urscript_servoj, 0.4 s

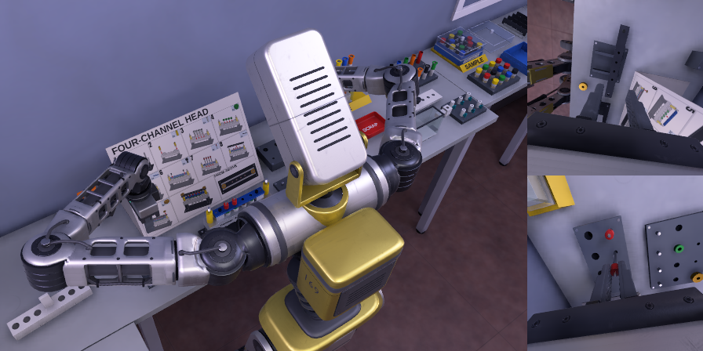R joints 90 49 -110 82 -87 71 -59, 501 -302 113, 0 0 -100, -100 -3 0, 12. L joints 105 67 -113 122 90 -79 -34, 364 272 187, 0 0 -100, 100 3 0, 36. Torso joints 467. Base. Camera -383 428 1216, 54 -37 -76, -53 -84 3
servoj([1.5784, 0.8465, -1.9164, 1.4292, -1.5129, 1.2360, -1.0335]) # right
rq_move(226) # right
servoj([1.8398, 1.1650, -1.9733, 2.1291, 1.5794, -1.3871, -0.5955]) # left
rq_move(171) # left
set_torso([0.467])
set_base([0.000, 0.000, 0.0000])

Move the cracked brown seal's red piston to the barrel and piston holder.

servoj([1.5610, 0.8439, -1.9194, 1.4243, -1.5203, 1.2187, -1.0327]) # right
rq_move(254) # right
